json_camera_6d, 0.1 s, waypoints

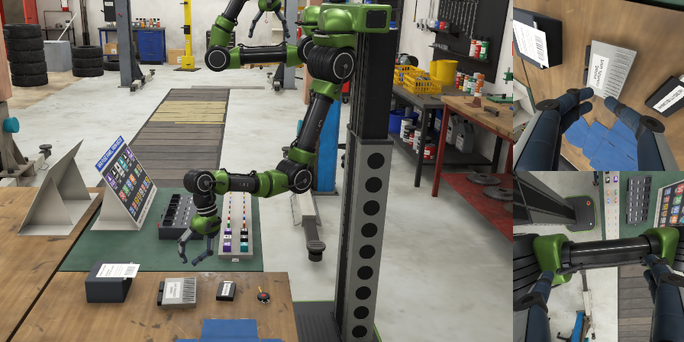R 50 -542 1968, -1 94 33, -100 0 -4, 126, tips 0 -75 146, 12 74 147, -12 74 147. L -198 262 1482, -41 91 4, 87 38 31, 15, tips 0 17 145, 12 -15 147, -12 -15 147. Base. Camera 1647, 2 -94 -33
{"right": {"position": [0.050, -0.542, 1.968], "rotation": [0.040, 0.335, -0.942, -0.999, 0.002, -0.042], "gripper": 0.126, "thumb": [0.000, -0.075, 0.146], "index": [0.012, 0.074, 0.147], "middle": [-0.012, 0.074, 0.147]}, "left": {"position": [-0.198, 0.262, 1.482], "rotation": [-0.272, -0.162, 0.948, 0.869, 0.381, 0.315], "gripper": 0.015, "thumb": [0.000, 0.017, 0.145], "index": [0.012, -0.015, 0.147], "middle": [-0.012, -0.015, 0.147]}, "base": [0.000, 0.000, 0.000]}

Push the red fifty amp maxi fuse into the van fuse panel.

{"right": {"position": [0.051, -0.542, 1.968], "rotation": [0.040, 0.336, -0.941, -0.999, 0.000, -0.042], "gripper": 0.126, "thumb": [0.000, -0.075, 0.146], "index": [0.012, 0.074, 0.147], "middle": [-0.012, 0.074, 0.147]}, "left": {"position": [-0.196, 0.261, 1.481], "rotation": [-0.269, -0.164, 0.949, 0.869, 0.384, 0.312], "gripper": 0.015, "thumb": [0.000, 0.017, 0.145], "index": [0.012, -0.016, 0.147], "middle": [-0.012, -0.016, 0.147]}, "base": [0.007, -0.001, -0.011]}
